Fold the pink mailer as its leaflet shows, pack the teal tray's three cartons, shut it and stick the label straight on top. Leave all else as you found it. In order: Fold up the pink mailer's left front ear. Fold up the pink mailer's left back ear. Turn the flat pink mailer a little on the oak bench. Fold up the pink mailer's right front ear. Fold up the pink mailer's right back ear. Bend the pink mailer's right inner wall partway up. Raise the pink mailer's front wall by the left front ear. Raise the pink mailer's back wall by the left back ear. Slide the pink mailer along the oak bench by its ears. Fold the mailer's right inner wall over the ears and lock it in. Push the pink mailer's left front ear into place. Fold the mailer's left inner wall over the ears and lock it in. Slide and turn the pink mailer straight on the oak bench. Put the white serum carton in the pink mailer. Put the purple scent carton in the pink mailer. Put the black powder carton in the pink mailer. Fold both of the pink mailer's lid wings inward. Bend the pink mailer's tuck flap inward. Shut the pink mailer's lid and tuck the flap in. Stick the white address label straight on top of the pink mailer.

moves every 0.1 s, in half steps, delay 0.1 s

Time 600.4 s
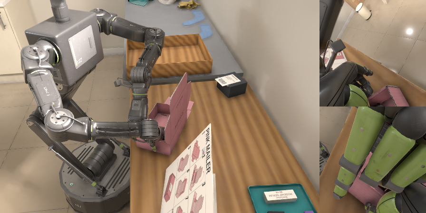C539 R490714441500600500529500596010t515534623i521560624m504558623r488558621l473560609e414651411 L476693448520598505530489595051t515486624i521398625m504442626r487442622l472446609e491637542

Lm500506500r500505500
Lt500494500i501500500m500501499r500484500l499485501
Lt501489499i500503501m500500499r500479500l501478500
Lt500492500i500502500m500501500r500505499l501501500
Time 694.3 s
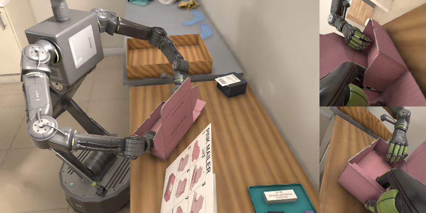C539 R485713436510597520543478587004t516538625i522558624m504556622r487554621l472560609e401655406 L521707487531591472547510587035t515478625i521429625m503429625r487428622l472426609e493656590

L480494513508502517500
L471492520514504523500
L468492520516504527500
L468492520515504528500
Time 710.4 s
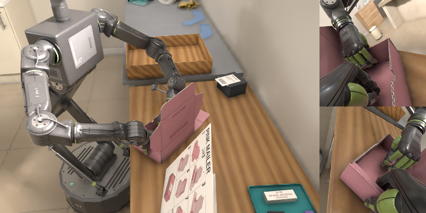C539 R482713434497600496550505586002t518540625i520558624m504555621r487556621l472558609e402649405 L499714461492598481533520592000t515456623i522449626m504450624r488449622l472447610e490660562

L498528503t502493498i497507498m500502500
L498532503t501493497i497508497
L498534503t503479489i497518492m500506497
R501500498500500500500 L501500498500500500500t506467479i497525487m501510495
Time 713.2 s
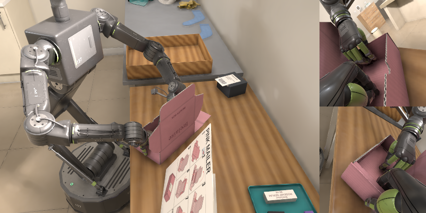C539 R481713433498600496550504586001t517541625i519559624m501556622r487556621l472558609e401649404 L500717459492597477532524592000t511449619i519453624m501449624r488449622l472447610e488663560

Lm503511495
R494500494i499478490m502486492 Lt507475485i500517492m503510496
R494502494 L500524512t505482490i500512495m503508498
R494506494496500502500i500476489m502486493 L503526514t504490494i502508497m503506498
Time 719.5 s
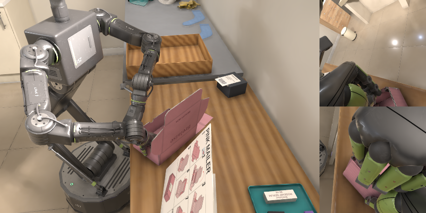C539 R481713432495599491550510586001t520544624i518562625m504559623r488555621l472558609e402648405 L471698444522598496560490579000t511457619i523455624m504449626r488449622l473447609e487642537

L500492507490508486500i502494502
Rt501538477 L500492504486512482500t499500500i500497501
L501494503484512480500
L501496503489508488500i498502499
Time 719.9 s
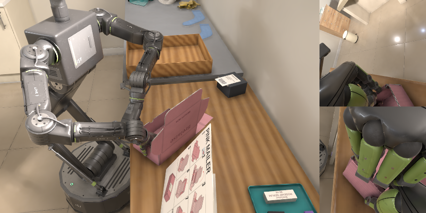C539 R481714432495599491550511586001t520544624i518562625m504559623r488555621l472558609e402648405 L472696444532594486565489575000t511457619i525449626m504449626r488449622l473447609e489641540

Li498502499m500502499
hold
Li499500500
Rt499535480i502479492m501490497r500496498 Lt499509502i499498501m500501500
Rt498530485i502482494m501492498 L497502501500504500500
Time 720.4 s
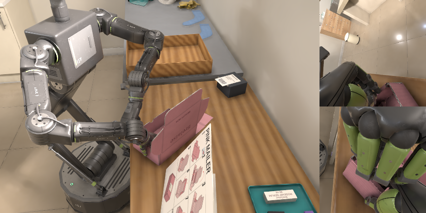C539 R481714432495599491550511586001t520544624i518562625m504559623r488555621l472558609e402648405 L472696444534592482566490574000t511457619i523450625m503449625r488449622l473447609e490641542

Rt497526488i502484495m501493498r500497499 L497508501500508500500
Rt497523489i501486496m500494498r500498499 L497510501500506500500i499501500
Rt496522490i501488496m500495498 L499510502t501502501
Rt496521491i500489497 L501512503t502501502
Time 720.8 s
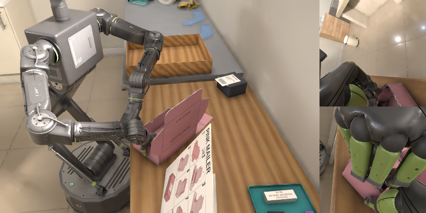C539 R481713432495599491550511586002t520543625i521562625m504558624r487555621l472558609e403648405 L471697444533592480569490572001t510466621i521450625m503450625r488449622l473447609e490642542

Rt495520492m500496499r500499500 L504516505t503498500i500503499m501502499
Rt495519492i500490497 Li500503499m501503499r500504500l500504500
Rt495518492 Lt502497499
Lt502499500i500502499
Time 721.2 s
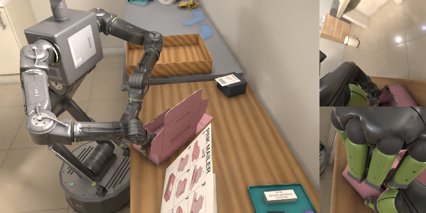C539 R481713432495599491551511586002t520543625i521562625m504558624r487555622l472558609e403648405 L471698443533592480569491572000t513465622i521453624m504452625r487451622l472449609e489642541

Rt495517493i500490497
Lt501499500
L510512511
L513512513
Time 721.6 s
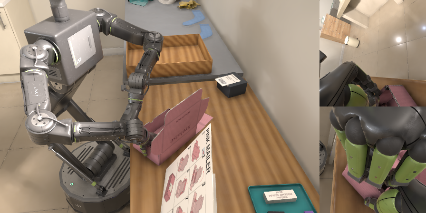C539 R481713432495599491551511586003t520542625i521562625m504558624r487555621l472558609e403648405 L471698443533592480569491572000t514464622i521453624m504453624r488453622l473451609e489642541

L515516514t501499500
L515522514
L515528514504500498500e501506506
L516532515t501500501e501506503
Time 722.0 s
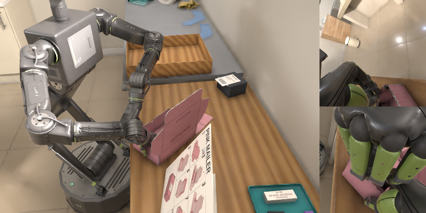C539 R481713432495599491551511585003t519542625i521562625m504558624r487555622l472558609e403648405 L471698444533592479569492572000t515464622i521451625m504453624r488453622l473451609e490643542

hold
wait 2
L514524511
L511518509
L506512506
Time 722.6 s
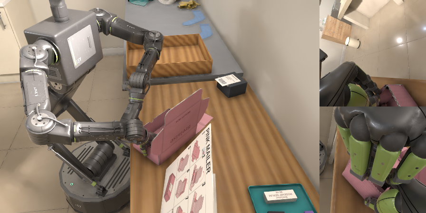C539 R481713432495599491551511585003t519542625i521562625m504558624r487555622l472558609e403648405 L471698444532592479570492571000t515464623i521451625m504453624r488453622l473451609e490642542

L504504505
L504498505
Rt495516494 L506494506
L504494505t500498500i499504499m500499500r500498500l500499500
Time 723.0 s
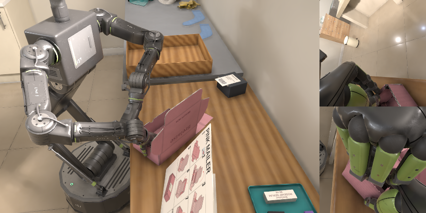C539 R481714432495599491551511586003t520542625i521562625m504558624r487555621l472558609e403648405 L471697444533592480569490571000t515464623i521451625m504453624r488453622l473451609e490641542

Lt500496499r500496500l500496500
Rr500500499 Lt501495499i499502499
L499498502t501498499i500501499m500499500
Lt500501500i500499500m500499500
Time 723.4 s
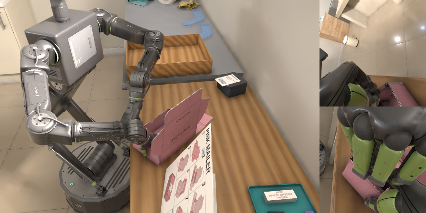C539 R481714432495599491551511586003t519542625i521562625m504558624r487555621l472558609e403648405 L472697444534592481569490572000t515463623i521452625m504452624r488450622l473448609e490641542

Li501500500
Li500501500
L501502503t500498502i500499501m500498501
L501508503
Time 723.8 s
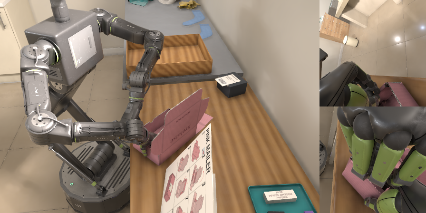C539 R481713432495599491551511586003t519542625i521562625m504558624r487555621l472558609e402648405 L472697444534592481569490571000t515464623i521451625m504451624r488449622l473447609e490641542

L501510506t500497501
L503512507t500493499
L506514509t501492497i500501499m500502499
L508518510t501494498i500500499m500501500
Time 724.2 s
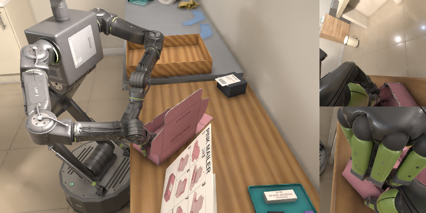C539 R481713432495599491551511585003t519542625i521562625m504558624r487555621l472558609e403648405 L472697444533592480569490571000t514462625i521452625m504450625r488449622l473447609e490641542

L508522510
L510524511
L513528513
L515530514i501499500
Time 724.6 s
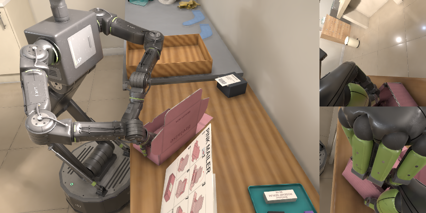C539 R481713432495599491551511585003t519542625i521562625m503558624r487555621l472558609e403648405 L472698444533592479570491571000t514462625i520453624m504450625r488449622l473447609e490642543

L515532514
Lt501495498i501499500
Li501498500
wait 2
L511532512
L509532508
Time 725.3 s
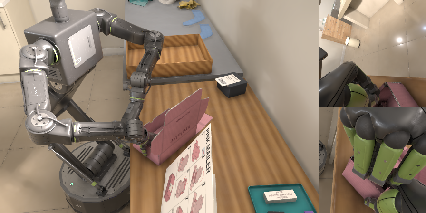C539 R481713432495599491551511585003t519542625i521562625m503558624r487555621l472558609e403648405 L472697444533592478570492571000t514462624i521452625m504450625r488449622l473447609e490642543

L507532507t501496498
L507534507t501496499
L506536509i501496501
L508536510
